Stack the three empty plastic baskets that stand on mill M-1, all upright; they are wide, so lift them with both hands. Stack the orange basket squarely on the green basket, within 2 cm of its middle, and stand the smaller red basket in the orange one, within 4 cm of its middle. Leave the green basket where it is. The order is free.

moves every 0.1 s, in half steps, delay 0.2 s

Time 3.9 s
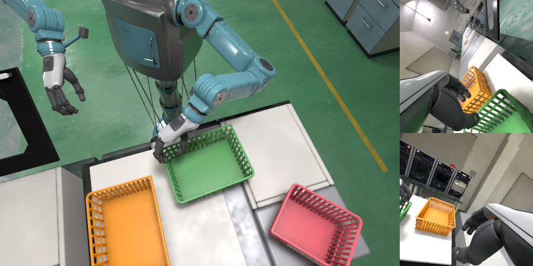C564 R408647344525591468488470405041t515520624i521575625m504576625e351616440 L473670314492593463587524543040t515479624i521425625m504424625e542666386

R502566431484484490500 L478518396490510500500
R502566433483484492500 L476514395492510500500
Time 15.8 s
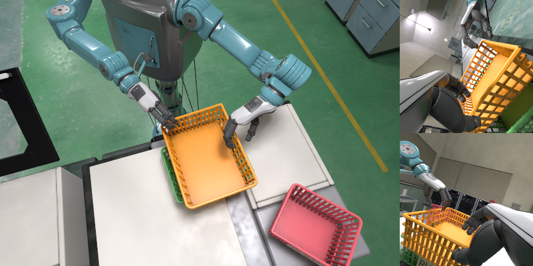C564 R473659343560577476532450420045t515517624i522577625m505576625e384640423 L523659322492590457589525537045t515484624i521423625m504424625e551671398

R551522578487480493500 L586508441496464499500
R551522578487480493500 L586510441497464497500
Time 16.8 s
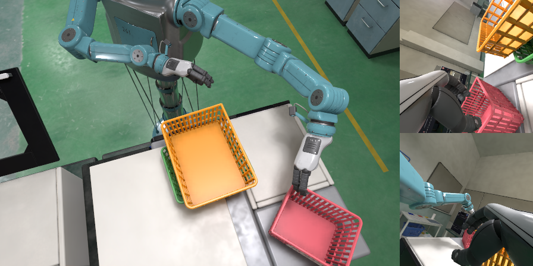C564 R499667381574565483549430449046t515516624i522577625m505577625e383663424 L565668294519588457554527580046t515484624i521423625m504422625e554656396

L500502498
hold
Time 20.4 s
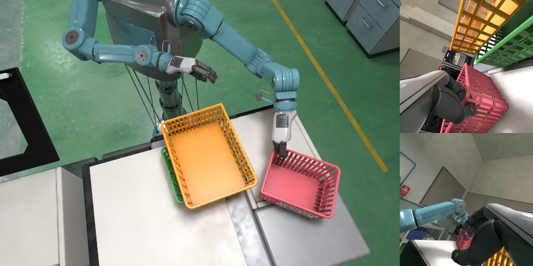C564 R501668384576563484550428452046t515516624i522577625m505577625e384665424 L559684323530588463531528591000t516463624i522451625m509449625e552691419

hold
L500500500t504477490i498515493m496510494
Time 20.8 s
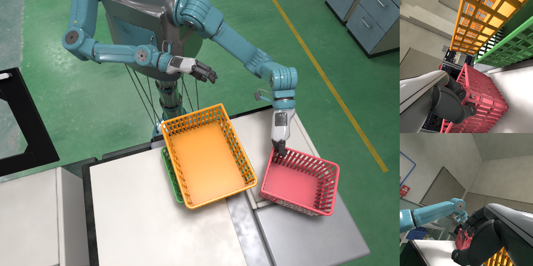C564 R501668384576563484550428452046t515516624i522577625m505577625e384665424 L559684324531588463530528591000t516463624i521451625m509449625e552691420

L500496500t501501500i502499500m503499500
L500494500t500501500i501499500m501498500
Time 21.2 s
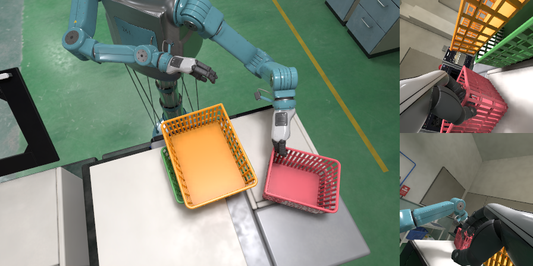C564 R501668384576564484550428452046t515516624i522577625m505577625e384665424 L559684324531588463530528591002t515465624i522449626m508448626e552691419

L500490500t500511500i500485499m499487500
L500486500t500515500i500483500m497488500
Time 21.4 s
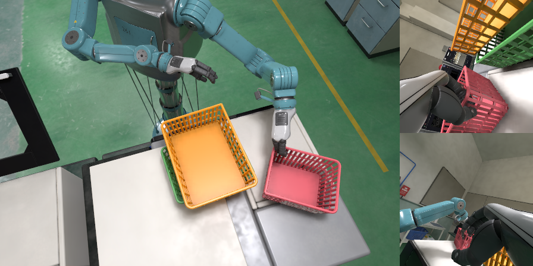C564 R501668384576563484550428452046t515516624i522577625m505577625e384665424 L559683324531588463530528591003t515466624i522448626m508447625e552690419

L502470499501500502500t500516500i500483500m498485500
R501502502498500501500 L512456495501502504500t500509500i499488500m497487500
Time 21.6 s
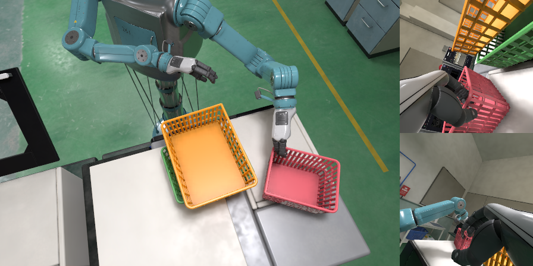C564 R501668384576563484550428452046t515516624i522577625m505577625e384665424 L559682324531588463530528591015t515470624i523440626m509440625e552690419

L543456484504506509500t500503500
L572466474508510518500
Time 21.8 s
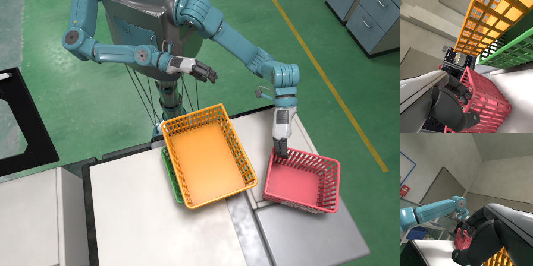C564 R501668384576563484550428452046t515516624i522577625m505577625e384665424 L559680324530588463530528591035t515480624i522429626m507432626e553688418

L589480466509512523500
L589492464507512522500
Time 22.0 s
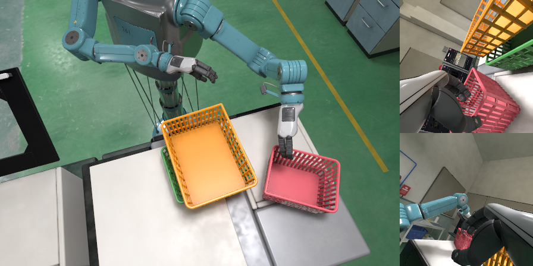C564 R501668385575564483551428452046t515516624i522577625m505577625e384666424 L562675323527589464531528591045t515484624i522423625m505424625e554684414

L580496468507510520500
L566498473506510516500
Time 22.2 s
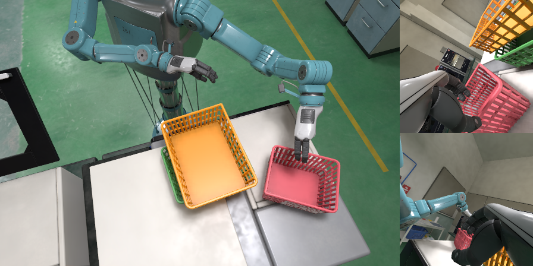C564 R501669385575564483551428452046t515516624i522577625m505577625e384666424 L571672319517592466533527590046t515484624i521423625m505423625e556677410

L550498481503506511500
L529498493
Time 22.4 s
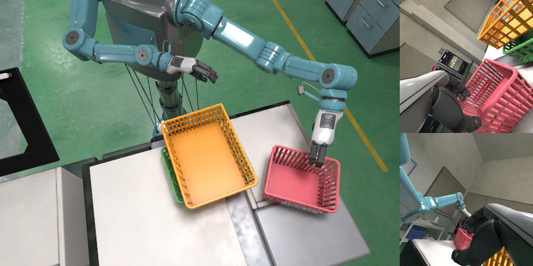C564 R501669384575564483551428452046t515516624i522577625m505577625e384666424 L580672316508594468535527590046t515483624i521423625m505422625e557668405

hold
hold
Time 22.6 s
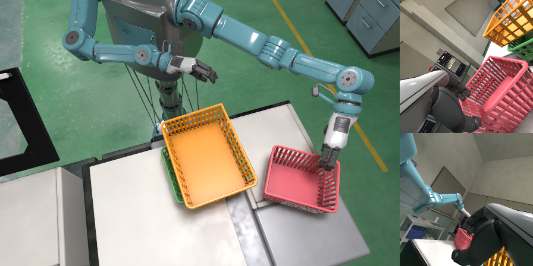C564 R501669384575564483551428452046t515516624i522577625m505577625e384666424 L585672314502595469536528589046t515483624i521423625m505422625e557658402

L500502500
hold
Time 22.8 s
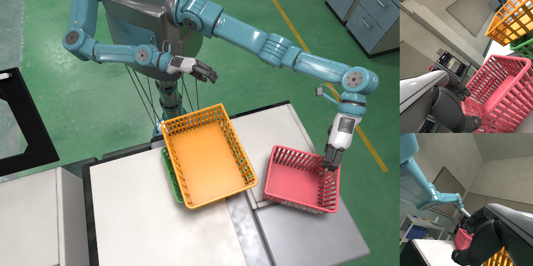C564 R501669385575564483551428452046t515516624i522577625m505577625e384666424 L586671313502595469536528589046t515483624i521423625m505422625e557656401

hold
L500502500
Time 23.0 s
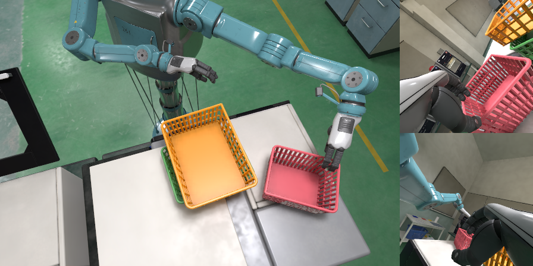C564 R501669385575564484551428452046t515516624i522577625m505577625e384666424 L586672313502595469536528589046t515483624i521423625m505422625e557657401

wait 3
L501510504502494500500t500495500i500505500m500505500
L503520511500486500500
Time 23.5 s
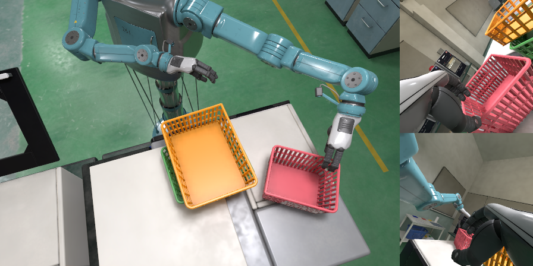C564 R501669385575564484551428452046t515516624i522577625m505577625e384666424 L586672313502595469536528589046t515483624i521423625m505422625e557657401

L503534511500486500500t500495500i500505500m500505500
L504544509500490500500t500496500i500504500m500505500
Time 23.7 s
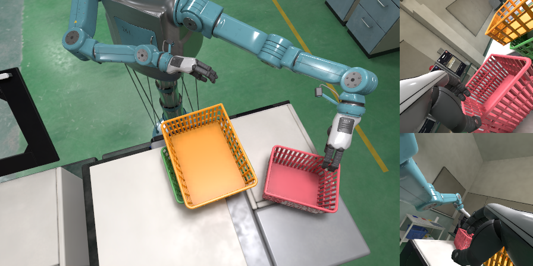C564 R501669385575564484551428452046t515516624i522577625m505577625e384666424 L586672314503595470534528590044t515482624i521424625m505423625e557658402

L501546504t500497500i500504500m500505500
L500542500t500497500i500504500m500505500
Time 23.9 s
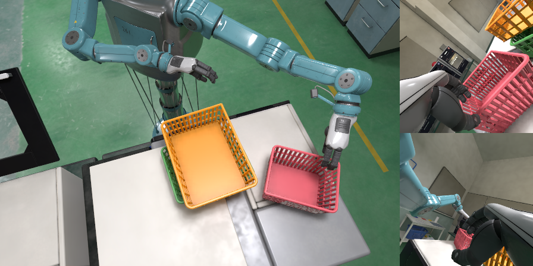C564 R501669385575564484551428452046t515516624i522577625m505577625e384666424 L587676315505595470529528592036t515479624i521427625m505427625e557664404

L500526498t500496500i500504500m500505500
Li500504500m500505500
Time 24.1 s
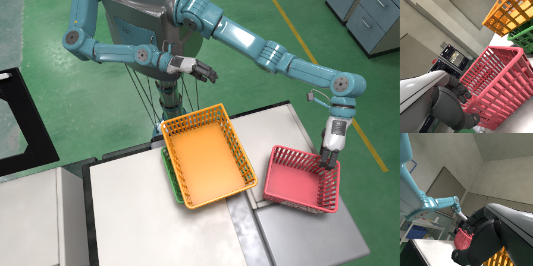C564 R501669385575564484551428452046t515516624i522577625m505577625e384666424 L587681316505595470527528592032t516477624i521430625m505430626e556668405

Lt499496500i500504500m500505500
Lt499496500i500504500m499505500
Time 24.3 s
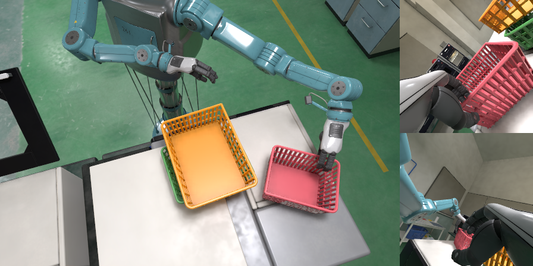C564 R501669384575564484551428452046t515516624i522577625m505577625e384666424 L587684315505595470527528592027t516475624i521432625m505433626e556670405

Lt500496500i500505500m499505500
Lt500496500i500505500m500506500
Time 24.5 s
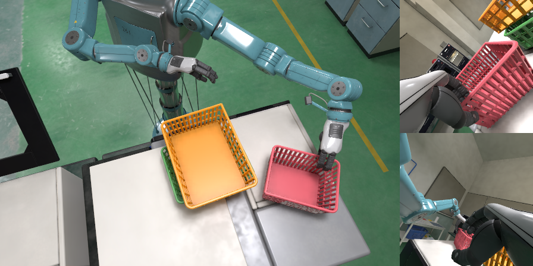C564 R501669385575564483551428452046t515516624i522577625m505577625e384666424 L587684315505595470527528592022t515473624i521435625m505437626e556670405

Lt500496500i500505500m500506500
Lt500496500i500505500m500506500
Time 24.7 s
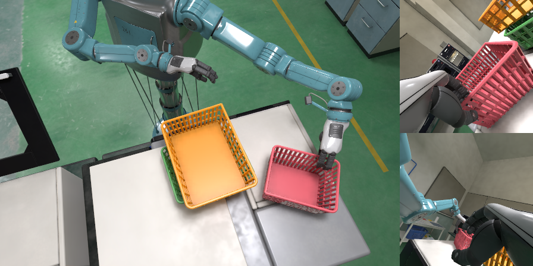C564 R501669385575564483551428452046t515516624i522577625m505577625e384666424 L587684315505595470527528592017t515471624i521437625m504440626e556670405

Lt500496500i500505500m500506500
Lt500496500i500505500
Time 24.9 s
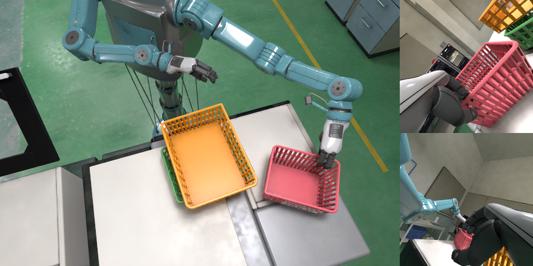C564 R501669385575564484551428452046t515516624i522577625m505577625e384666424 L587684315505595470527528592011t515468624i521441625m504443626e556670405

Lt500495500i500505500
L500500502t500495498i499503498m500503498
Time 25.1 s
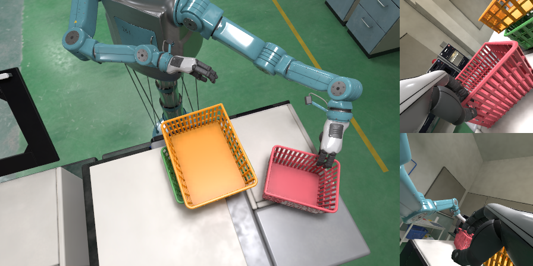C564 R501669385575564484551428452046t515516624i522577625m505577625e384666424 L587684315505595470527528592005t515466624i521444625m504447626e556670405

L503500515500502500500t502484494i499510495m501507496
L507500529500506500500t503473488i498515492m501511494
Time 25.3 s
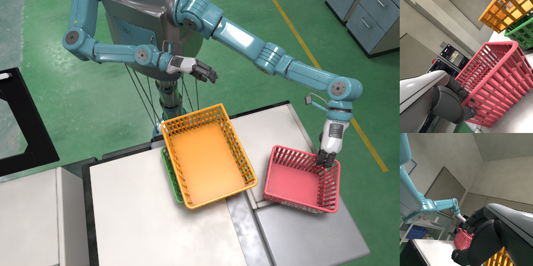C564 R501669385575564484551428452046t515516624i522577625m505577625e384666424 L587684315505595470527528592002t515465625i521446626m504448626e556670405

L510500544500510500500t503471486i499517491m501512493
L511500556500512500500i500518491
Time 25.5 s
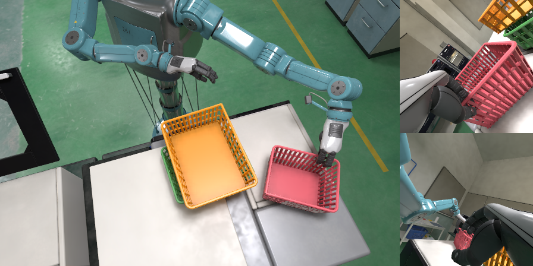C564 R501669384575564484551428452046t515516624i522577625m505577625e384666424 L587684317505595470528528592000t515463624i521448624m504448626e556671406

L508500568500514500500
L504500577500518500500e508520533
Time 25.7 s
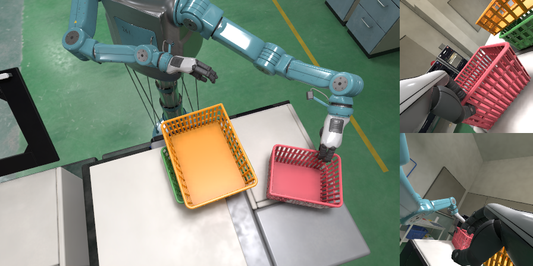C564 R501669384575564484551428452046t515516624i522577625m505577625e384666424 L588684321504595470531528591000t515462623i517448624m505450625e556672407

L496500583502522500500
L487500585502526500500
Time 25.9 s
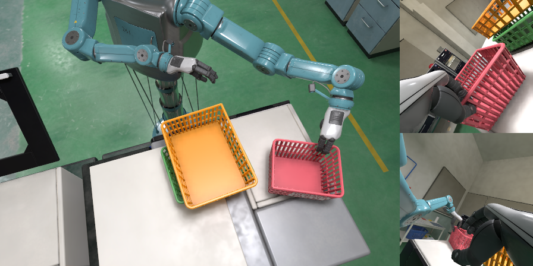C564 R501669385575564484551428452046t515516624i522577625m505577625e384666424 L589684328503595469536528589000t517461623i521448624m505450625e556675410

L476500583502526500500
L466500580502526500500e500528541
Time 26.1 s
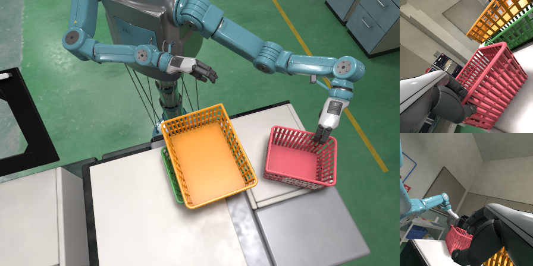C564 R501668384575564484551428452046t515516624i522577625m505577625e384665424 L589684337500595469542528586000t517461623i522448624m506450625e557677414

L459500576500524500500e505526557
L451500575500522500500e504524567
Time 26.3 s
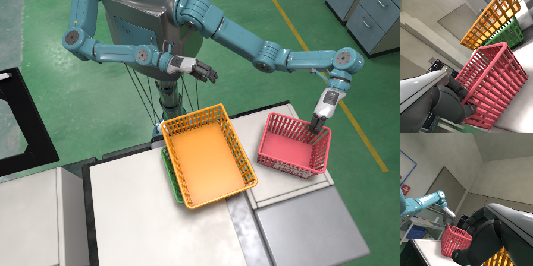C564 R501669385575564484551428452046t515516624i522577625m505577625e384666424 L586684345498595469550528582000t517461623i522448624m506450625e557680417

L444500569502518500500e501522570
L437502563502514500500e499520574
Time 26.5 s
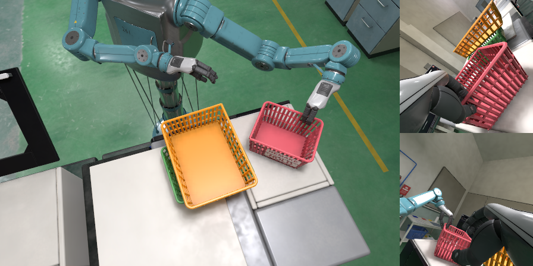C564 R501669384575564484551428452046t515516624i522577625m505577625e384666424 L582684354495595469557528577000t517461623i522448624m506450625e557683423

L432500558501512502500e496518575
L429500553501512502500e494512575
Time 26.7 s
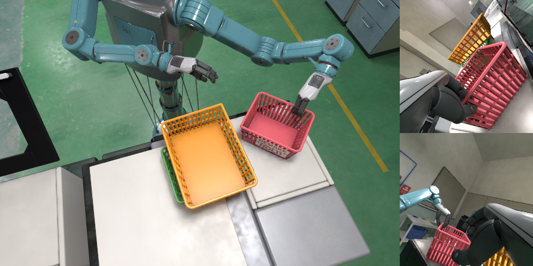C564 R501668385575564484551428452046t515516624i522577625m505577625e384665424 L577684361494595470562527574000t517461623i522448624m506450625e557686431

L428500548501510502500e490512567
L429500547500508502500e488508565
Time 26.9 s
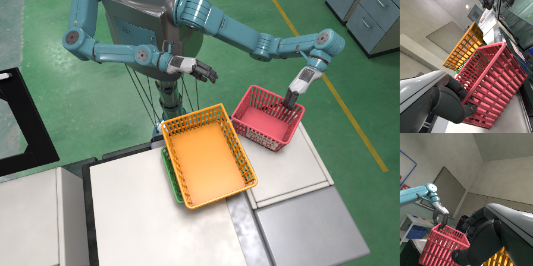C564 R501669384575564484551428452046t515516624i522577625m505577625e384666424 L570684367493595470565527571000t517461623i522448624m506450625e557688439

L437500540500506502500e485510552
L447500532500506502500
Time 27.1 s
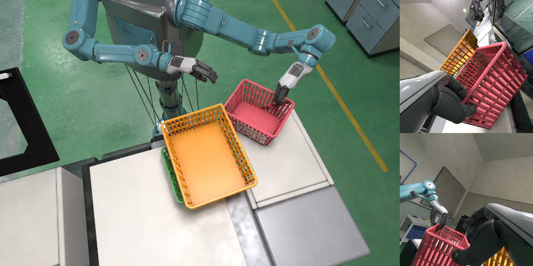C564 R501668385575564484551428452046t515516624i522577625m505577625e384665424 L562684373492595471567527569000t517461623i522448624m506450625e556689446

L457500525
L467500519501504502500t500473487i498518491
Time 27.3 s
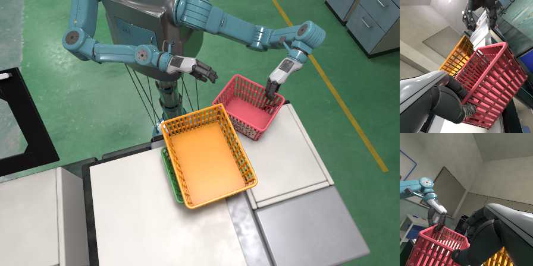C564 R501669385575564484551428452046t515516624i522577625m505577625e384666424 L555684377491595471569527568000t517461623i522448624m506450625e554690452

L483500510
hold
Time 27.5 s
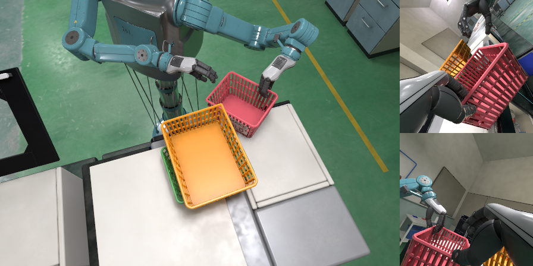C564 R501669385575564484551428452046t515516624i522577625m505577625e384666424 L551684380491595471570527566000t517461623i522448624m506450625e553692454

hold
L498500500
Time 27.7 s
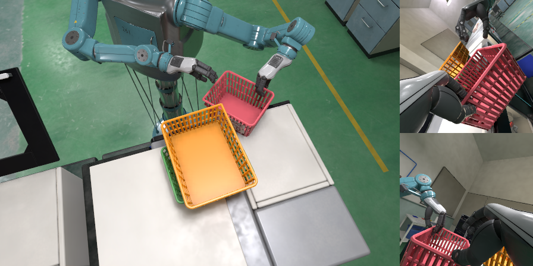C564 R501669385575564484551428452046t515516624i522577625m505577625e384666424 L549684381490595471570527566000t516461623i519448624m505450625e552692455

hold
L500500500500502500500i501519490
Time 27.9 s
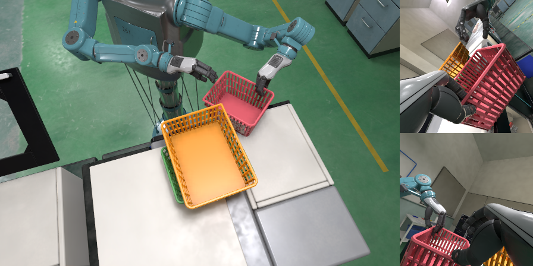C564 R501669385575564484551428452046t515516624i522577625m505577625e384666424 L549684381490595472570527566000t516461623i518448624m505450625e552692455

L502500500500510500500
L502500500500518500500
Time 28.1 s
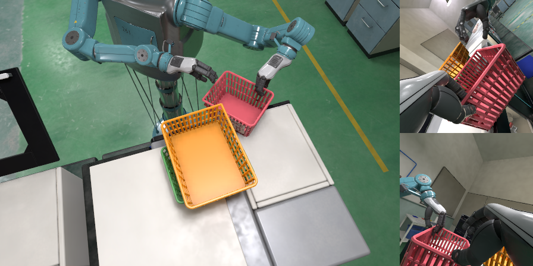C564 R501669385575564484551428452046t515516624i522577625m505577625e384666424 L548684381490595472570527566000t516461623i519448624m505450625e552692455

L502500499500522500500
L500500498500520500500t500473487i499518491
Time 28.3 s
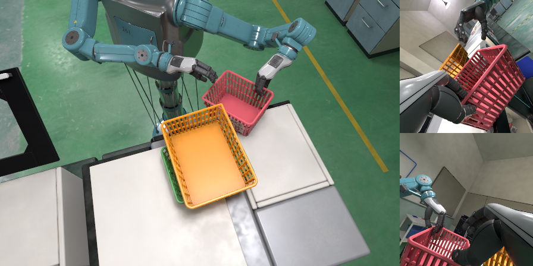C564 R501669385575564483551428452046t515516624i522577625m505577625e384666424 L548684381488595472573527562000t516461623i520448624m505450625e553692455

L500500500500512500500
L500500502500506500500
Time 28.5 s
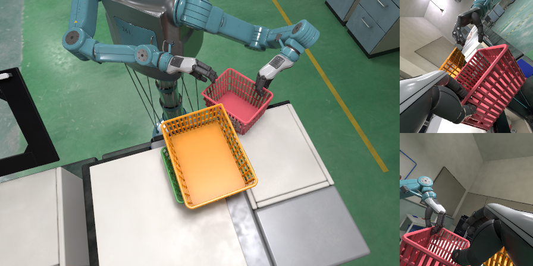C564 R501669384575564483551428452046t515516624i522577625m505577625e384666424 L549684381486595473578527556000t516461623i520448624m505450625e554691453

hold
Li498517492
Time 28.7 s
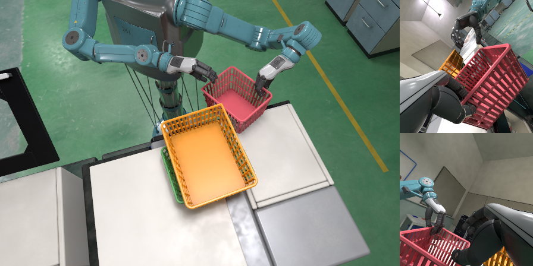C564 R501669384575564484551428452046t515516624i522577625m505577625e384666424 L548684381485595474580527553000t516461623i521448624m505450625e554691452

hold
hold
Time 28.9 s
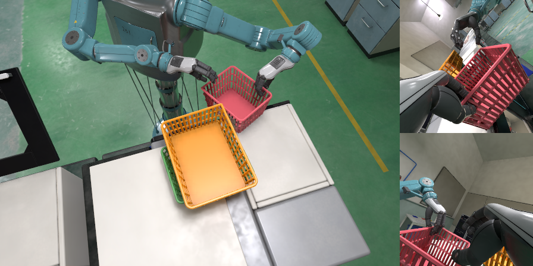C564 R501669385575564483551428452046t515516624i522577625m505577625e384666424 L548684381485595474580527553000t516461623i521448624m506450625e554690452

L500498500
hold
L500498500
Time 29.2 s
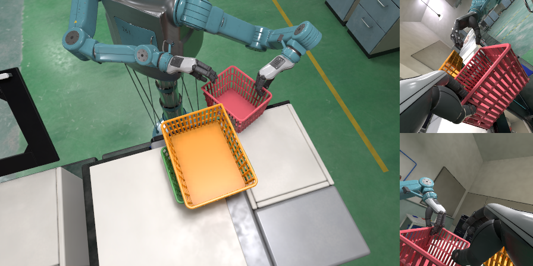C564 R501669384575564484551428452046t515516624i522577625m505577625e384666424 L548684381485595474580527553000t516461623i521448625m506449625e554690452

hold
hold
